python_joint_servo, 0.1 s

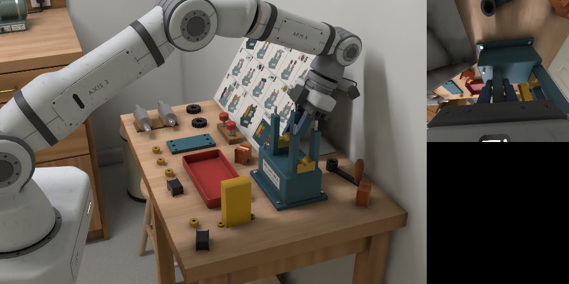R joints -22 58 56 3 94 7, 619 243 968, -45 -13 -88, 26 -97 0, 26. Torso joints 528. Base. Camera 396 -794 1551, 4 87 -49, 100 -6 -3
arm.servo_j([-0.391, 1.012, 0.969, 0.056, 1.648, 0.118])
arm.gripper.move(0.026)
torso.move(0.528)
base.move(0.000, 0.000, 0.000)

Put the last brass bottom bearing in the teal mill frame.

arm.servo_j([-0.392, 1.022, 0.976, 0.057, 1.630, 0.118])
arm.gripper.move(0.000)
